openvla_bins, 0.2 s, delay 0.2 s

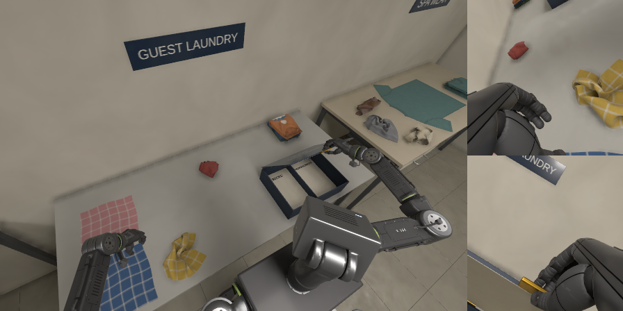R 442 -25 1020, -48 30 82, -38 -92 10, 3, tips 12 31 104, 17 45 105, 3 47 104, -11 54 102, -23 46 92. L -376 358 827, -12 74 66, -43 56 -71, 36, tips 13 -15 104, 17 -64 105, 3 -64 105, -11 -64 102, -23 -65 92. Base. Camera 1116, 5 -64 -77

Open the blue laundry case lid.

120 110 130 124 131 125 0 127 127 128 128 128 128 128 128 128 128 128 128 128 128 128 128 128 128 128 128 128 113 128 128 128 128 128 128 128 128 128 128 128 128 128 128 128 128 128 128
